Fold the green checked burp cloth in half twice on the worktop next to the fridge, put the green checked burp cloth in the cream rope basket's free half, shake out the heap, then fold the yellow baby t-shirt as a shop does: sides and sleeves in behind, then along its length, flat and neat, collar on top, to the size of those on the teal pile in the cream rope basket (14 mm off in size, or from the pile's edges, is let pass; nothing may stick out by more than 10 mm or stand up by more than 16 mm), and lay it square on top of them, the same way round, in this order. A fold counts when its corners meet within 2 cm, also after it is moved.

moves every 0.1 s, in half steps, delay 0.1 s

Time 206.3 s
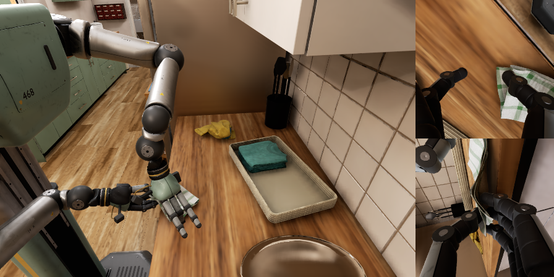C533 R447647383591531526470595492001t500492646i523503646m500510649r477499646e380604295 L471637356521594473442534574048t500534645i523399630m500468647r477400632e465543444

L486498516500522500500
L488500515500518500500
L491498511500512500500
L493498507500508500500
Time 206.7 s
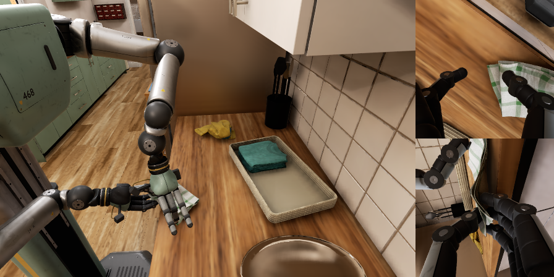C533 R447647383591531526470595492001t500492646i523503646m500510649r477499646e380604295 L469637359516594470456534583048t500534645i523399630m500468647r477400632e465541449

hold
hold
hold
Rt500510496i500497499m500489496r500500499
Rt500509496m500490496r500501500
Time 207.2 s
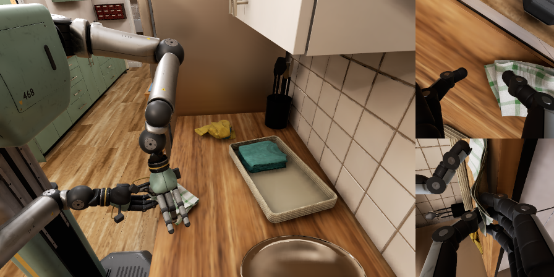C533 R447647383591531526470595492001t500492646i523503646m500510649r477500645e380604295 L468637360515594469459534584048t500534645i523399630m500468647r477400632e465541450

Rt500508497i500498500m500491497
Rt500507497
Rr500501501
Rt500506497i500498499m500492497
hold
Rt500506498i500499499 L498502500
L496506502
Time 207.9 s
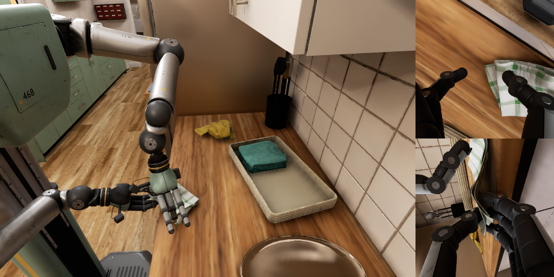C533 R447647383591531526470595492001t500491646i523503647m500510649r477502646e380604295 L468637360515594469459534584048t500534645i523399630m500468647r477400632e465541450

L494510505
L494512505
L494512505
L494512505
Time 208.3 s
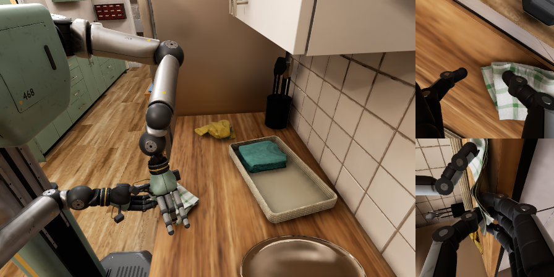C533 R447647383591531526470595492001t500491647i523504647m500510649r477502646e380604295 L468640361515594469458534584048t500534645i523399630m500468647r477400632e464542451

L496508502
Rt500505498 L496504500
hold
hold
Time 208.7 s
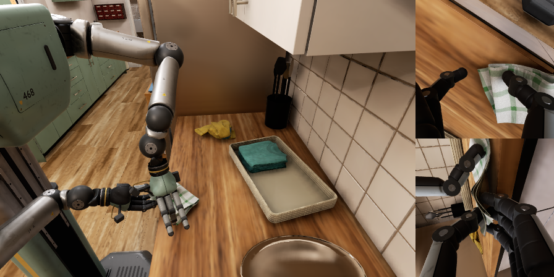C533 R447647383591531526470595492001t500491647i523504647m500510649r477502646e380604295 L467642361515594470459534584048t500534645i523399630m500468647r477400632e464544451

L498498500
hold
L498500500
L498502500
L500502498
L500502498
Lt500499500
